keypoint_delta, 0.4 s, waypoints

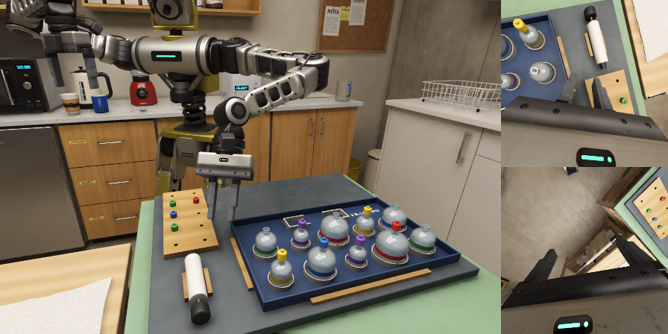R -459 77 757, 0 100 0, 94 0 -33, 110. L -58 301 476, -9 86 -50, -98 0 18, 30. Base. Camera 1207, 0 38 92, 100 0 0

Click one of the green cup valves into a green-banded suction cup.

R500500500 L392531544494500505493500499 B500500500
